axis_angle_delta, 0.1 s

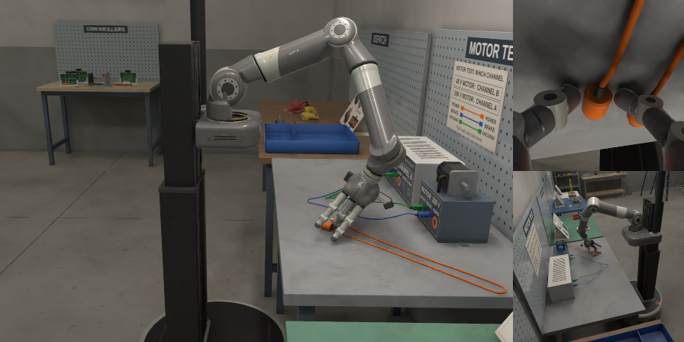R 435 -161 24, -37 24 -90, -54 -84 0, 32, tips 0 -30 176, 30 120 161, 0 26 178, -30 125 157. Base. Camera 207 -1587 625, -3 95 -30, 100 4 1

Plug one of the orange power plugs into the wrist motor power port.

position: -0.3 0.1 -0.2; rotation: -0.67 0.73 -0.13 0.3; gripper: 2.3; thumb: 0.0 0.5 0.0; index: 0.0 0.4 -0.4; middle: 0.0 -0.6 0.0; ring: 0.0 0.0 0.0
base: 0.0 0.0 0.0
